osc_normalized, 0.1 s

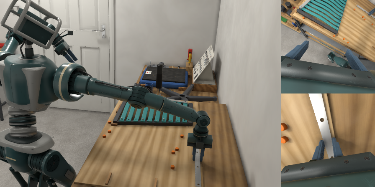R 192 -803 825, 0 0 -100, 25 -97 0, 23. L 323 -37 1160, 26 -54 -80, -86 -51 7, 110. Base. Camera -1011 -1003 1641, 85 36 -38, 40 -92 3

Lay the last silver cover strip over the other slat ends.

[0.002, 0.003, 0.053, 0.000, 0.000, 0.000, 1.00, 0.000, 0.000, 0.000, 0.000, 0.000, 0.000, -1.00, 0.000, 0.000, 0.000]
